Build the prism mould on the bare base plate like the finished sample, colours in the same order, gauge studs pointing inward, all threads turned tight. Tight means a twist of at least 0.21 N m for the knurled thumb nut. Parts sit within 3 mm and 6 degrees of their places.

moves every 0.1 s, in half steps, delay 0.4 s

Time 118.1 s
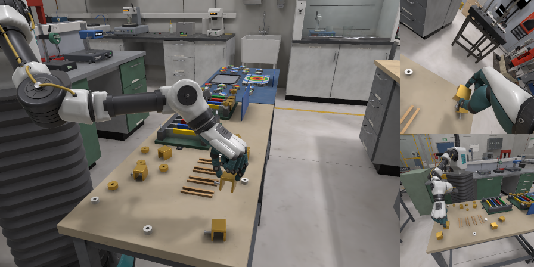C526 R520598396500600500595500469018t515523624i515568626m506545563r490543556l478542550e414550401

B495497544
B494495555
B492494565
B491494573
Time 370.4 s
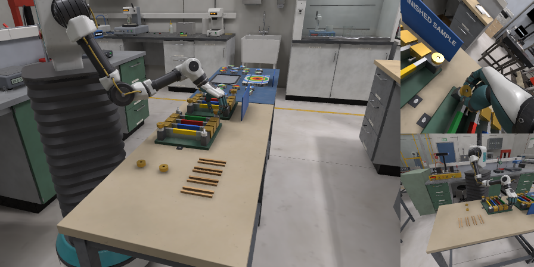C526 R517613546500600500598500482021t515531624i521568625m504566625r488562621l472564609e419584523

Rt509529488i498481494
Rt509528489i498482494
Rt509526490i498483495m500491497
R498496499500510500500
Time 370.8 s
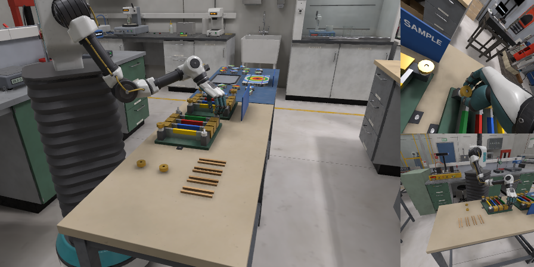C526 R517613547500600500589500455021t512530624i522567625m504566625r488561621l473563609e421583531

R498496499500524500500m501492497
R498496499500536500500t508525491
R498496499499540502500
R498496499497532501500
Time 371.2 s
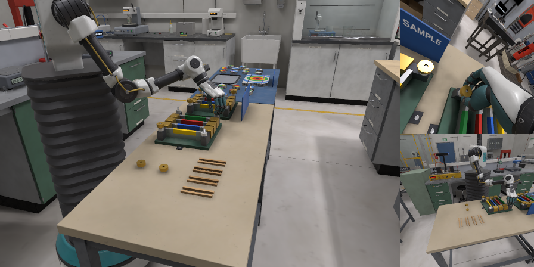C526 R517613546500600500589500454022t513530624i522568625m504566625r488561621l473563609e421583531

Rt510525491i498484495
Rt512525491i498485495
hold
hold
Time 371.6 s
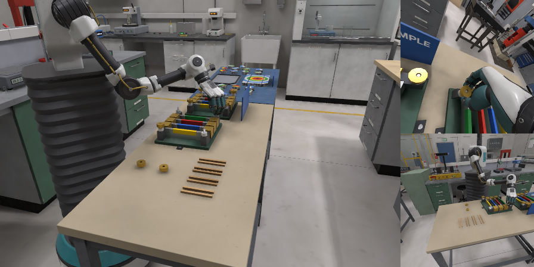C526 R517613546500600500576500435022t512529624i522567625m505566625r488561621l473563609e423581536

R497496498500516500500
R497496498500532500500
R497496501500540500500t512526490m500493498
R497496501500540500500
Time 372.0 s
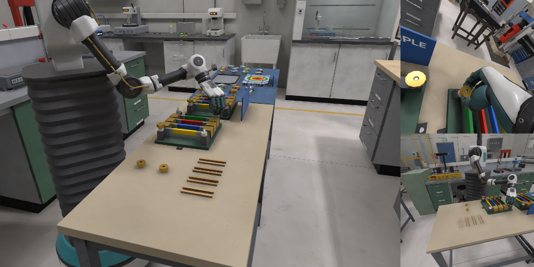C526 R517613546500600499574499432022t512529624i521567625m505566625r488561621l473563609e424580537

R498496499500526500500
R498496499500512500500t514526490
hold
hold
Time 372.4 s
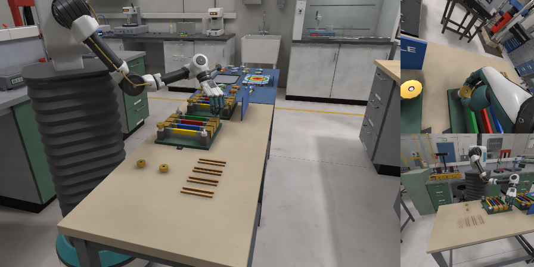C526 R517613546500600500559500419022t512529624i521567625m505566625r488561621l473563609e426578540

R498496499500518500500t515527490
R498496499500532500500
R497496501500540500500
R497496501500540500500t517527490i498484495
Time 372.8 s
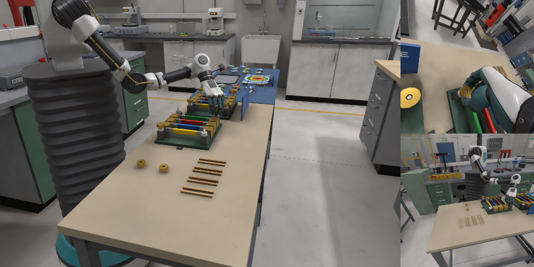C526 R517613546500600500552500415022t511529624i521567625m505565625r488561621l473563609e428576542

R503496502501526498500m499498499
hold
Rt515524491m500501500
Rt515523492i500485496m501499500
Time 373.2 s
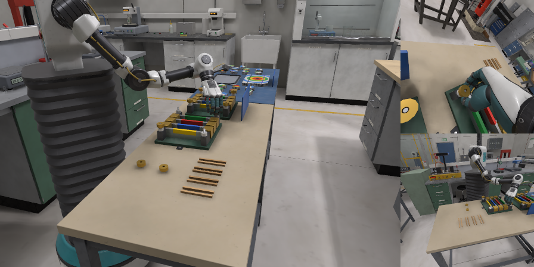C526 R516613546499600499534500406019t512530624i520567625m504561624r488561621l473563609e432574544

hold
Rt508512497i499492498m500499500
R508496503501502498500t499500500i499500500m499500500
Rt500498500i499502500m499503500r500502500l500502500
Rt502496500i500504500m500505500r500505500l500505500
R502496504500480500500t505493500i501507500m500508500r500510500l500510500
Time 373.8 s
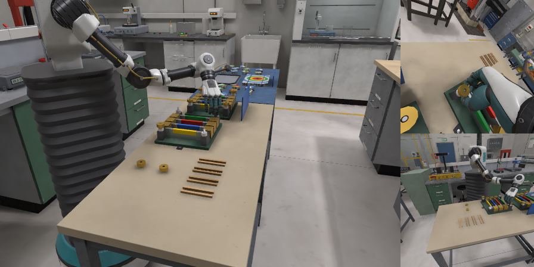C526 R516613546499600500526500404019t513530624i521567625m505560624r488561621l473563609e434572545

R501496503500444500500t505495500i501504500m500509501
R496498502500414500500i501500500m500508501
R493496500500402500500t501500500m500503501
R494496499500396500500i500498500
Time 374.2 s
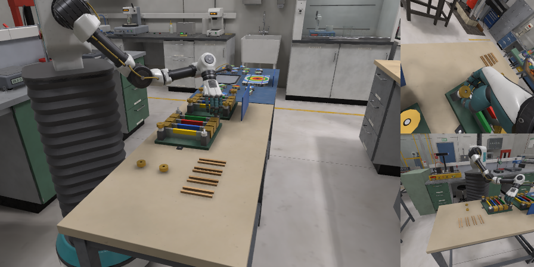C526 R517613546500600500526500403028t511525624i520571625m504565624r488565621l473567609e434571545

R496496500501396498500m500499500
R497498501501396498500
R497498501500398500500
R497496501500396500500
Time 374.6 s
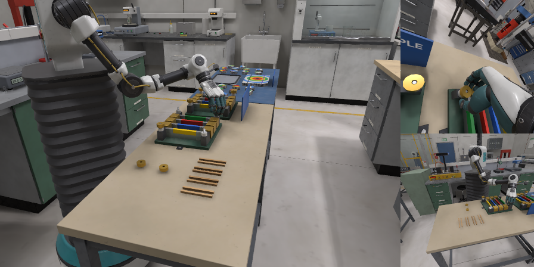C526 R517613546499600500575500434036t515521624i521572625m504573625r488571621l473574609e425579538

R497496501502398501500
R497496501502420501500
R497496501502460501500
hold
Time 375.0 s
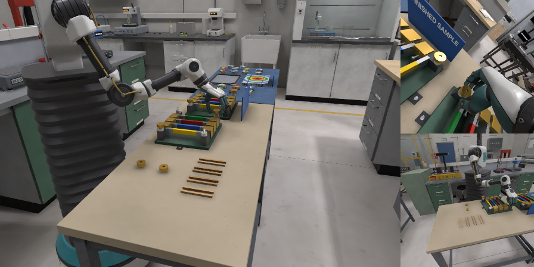C526 R517613546500600499600500501035t515522624i521572625m504572625r488572621l473574609e419584522

hold
R498498503500500500500
hold
hold
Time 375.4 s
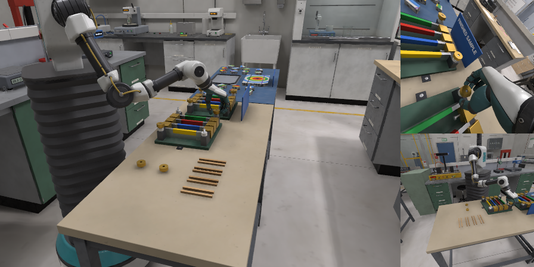C526 R517612546500600500589500545035t515522624i521572626m504572625r488572621l473574609e422581508

hold
R497496501
Rt500510500i500495500m500490500r500491500l500495500
hold
Rt500504500i500499500m500499500r500495500l500495500
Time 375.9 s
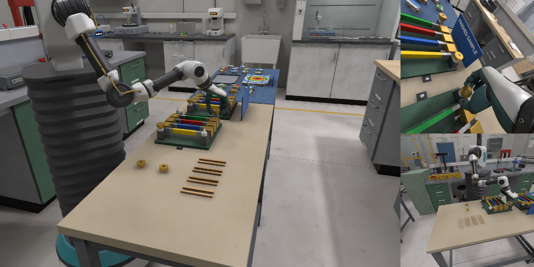C526 R517613546500600500589500545035t515522624i521572625m504572625r488572621l473574609e422581508

Rt501505499i500495499m501497499r500497500l500494500
Rt502520493i500488496m501493497
Rt504532487i499481494m501489496
Rt503525491i499485496m500490497
Rt502524491i499485496
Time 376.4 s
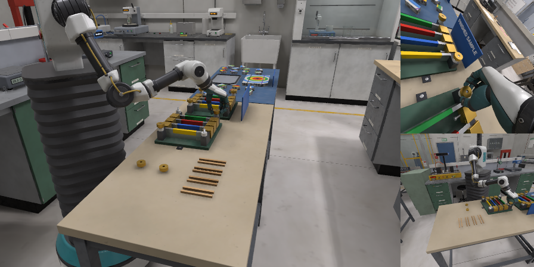C526 R517612546500600500589500545026t515528625i521569626m503568626r488564621l473569609e423581508

R499496502500512500500
R500496500500534500500t503527489i499483495m501488496
R500496500500550500500t504531487i499481494
R500498500498556499500t505534484i499479493m501486495
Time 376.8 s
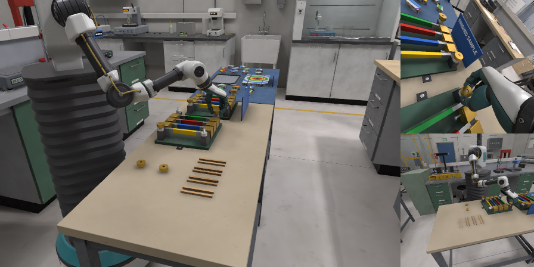C526 R517613546500600500589500545023t515531624i521568625m504568626r488562621l473564609e422581508

R498496499498546499500t507533485i498481494
Rt510532486i497482494
R500496496500508500500t512529487i497483494
R500496496t513528489i497484495m501487495
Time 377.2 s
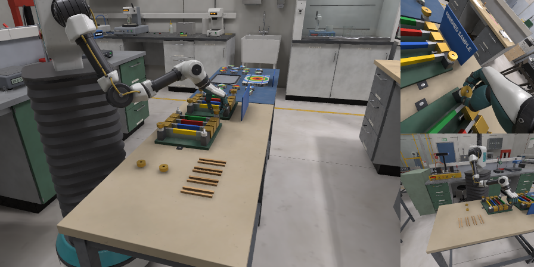C526 R517613547500600500597500522022t511531624i522567625m504569626r488562621l473564609e421583513

Rt513527489i497485495
R499496497498504499500t513526490
R499496497498518499500t513525490i497486495m500488495
R499496497498532499500t513525490
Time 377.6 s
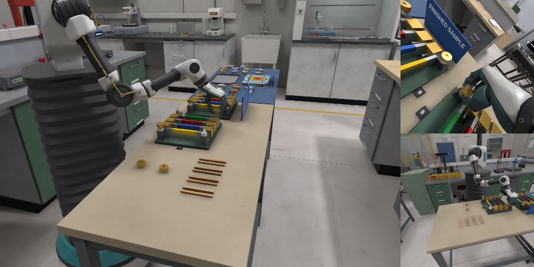C526 R517613547500600501600500507021t509531623i523566625m504569626r488562621l473564609e419584518

R499496497499540502500t513525490m500489496
R499496497499538502500t513527489i496484495
R499496502500526500500t512529488i497481494
hold
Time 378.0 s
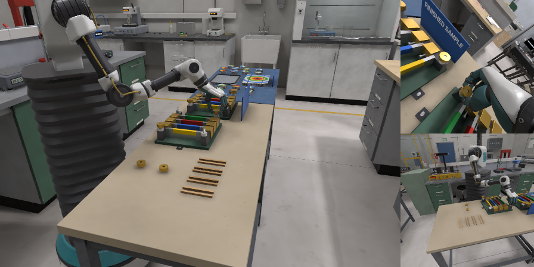C526 R517613547500600500600500500022t511531623i524567625m504568625r488562621l473564609e419584519

hold
hold
R501496503500516500500
R501496503500532500500
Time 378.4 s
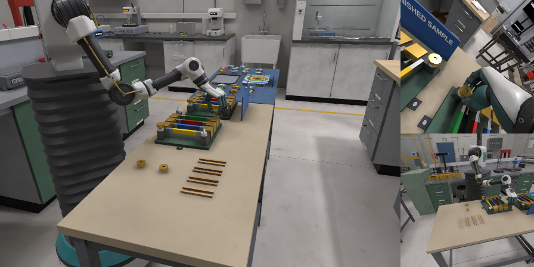C526 R517613546500600500598500479021t512531623i522568625m504565625r488562621l473564609e419584525

R500496504500542500500t514529488i498482495
R501496503498540499500
R499496502498526499500t517528488
R499496502500512500500
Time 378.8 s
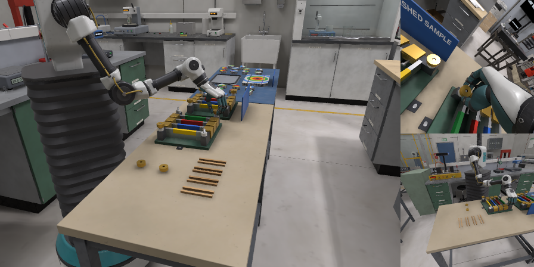C526 R517613546500600500596500473021t511531623i521568625m504565625r488562621l473564609e419584526

Rt518527489i498483495m500492498
Rm500493498
Rt518526490
Rt510513496i499491498m501497499
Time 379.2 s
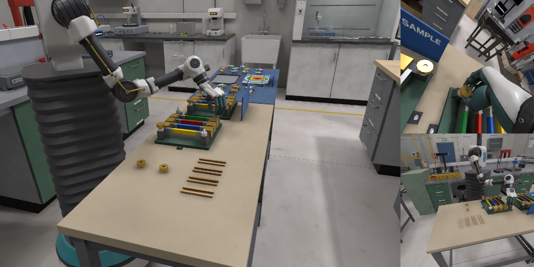C526 R517613546500600499589499454021t510531623i521568626m504566625r488562621l473564609e421583532

R501496503500504500500t499500500i500499500m500501500
Rt500498500i500502500m500503500r500502500l500502500
Rt501496500i500504500m500505500r500505500l500505500
R498498503500484500500t503493500i500506500m500507500r500509500l500509500
R497498501500450500500t505493500i499503499m501503500r500508500l500508500
R497498498500422500500t505496500i499499499
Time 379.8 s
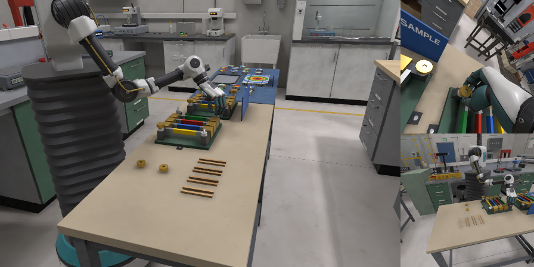C526 R517613546500600500588500453022t510530623i522568626m503566625r488562621l473564609e421582532

R497496498500410500500t503499501
R496496500500404500500
R496496500500406500500
R496494500501426498500
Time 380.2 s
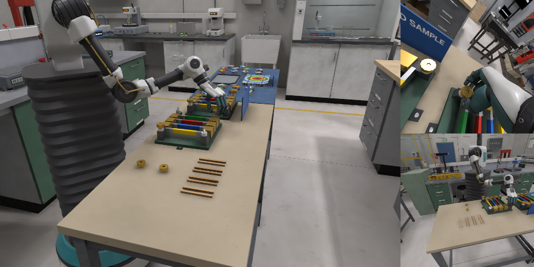C526 R517613547500600500594500466035t512523624i522574626m503572625r488570621l473572609e420583529

R497494501503460499500
hold
hold
hold
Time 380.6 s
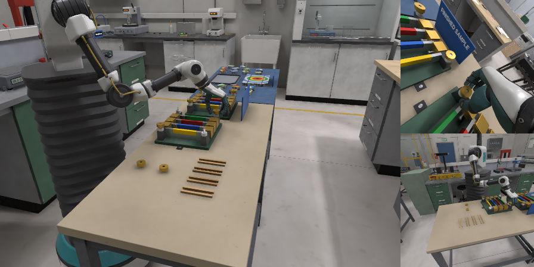C526 R517613546500600499596500529035t514522625i521572625m504571625r488572621l473574609e421583513

hold
hold
R500498500
R500500500
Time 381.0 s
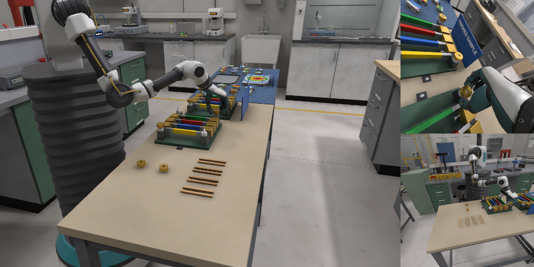C526 R517613546500600500589500545035t515522625i521572625m504571625r488572621l473574609e422581507

hold
hold
hold
Rt500506500i500490500m500490500r500490500l500495500
hold
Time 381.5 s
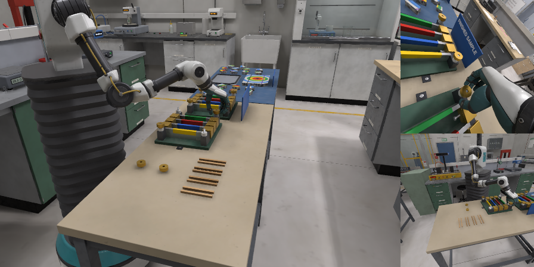C526 R517613546500600500589500545035t515522625i521572625m504571625r488572621l473574609e423581507

R499496502498502499500t500506500i500499500m500495500r500495500l500495500
Rt500501499i500498499m500499499r500496500l500493500
Rt502516496i500491498m500496498r500497500l500493500
Rt503529490i499483496m500492497
Ri499484495m500491497
